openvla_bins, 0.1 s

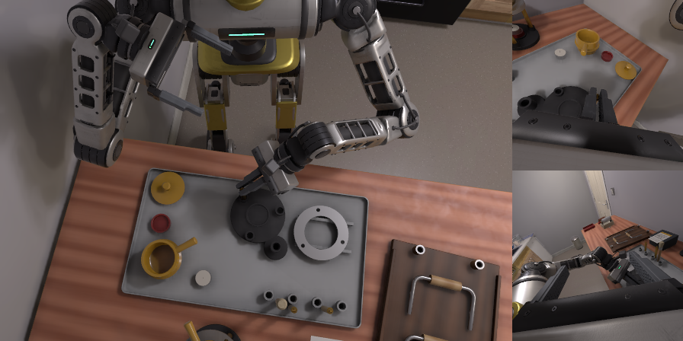R -77 -156 660, 89 42 17, -40 91 -15, 110. L -28 40 886, -72 48 50, -41 -87 26, 7. Base. Camera 979, -1 -28 -96

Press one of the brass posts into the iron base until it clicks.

128 128 128 128 128 128 255 128 128 128 127 128 128 108 128 128 128
